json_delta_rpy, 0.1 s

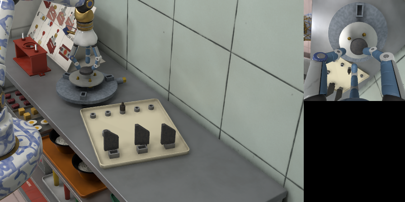R 556 179 139, 1 0 -100, 97 -25 1, 50, tips 0 -32 146, 28 16 147, -29 17 147. Base. Camera -466 -1195 1040, 60 60 -53, 72 -69 4

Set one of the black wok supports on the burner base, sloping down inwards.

{"arm": {"position": {"x": -11.2, "y": -23.6, "z": 1.8}, "rotation": {"roll": 0.2, "pitch": 0.6, "yaw": -6.1}, "grip": 0.31, "thumb": {"thumb_x": 0.0, "thumb_y": 1.8, "thumb_z": -1.0}, "index": {"index_x": -3.3, "index_y": -2.0, "index_z": -1.5}, "middle": {"middle_x": 3.1, "middle_y": -2.0, "middle_z": -1.5}}}
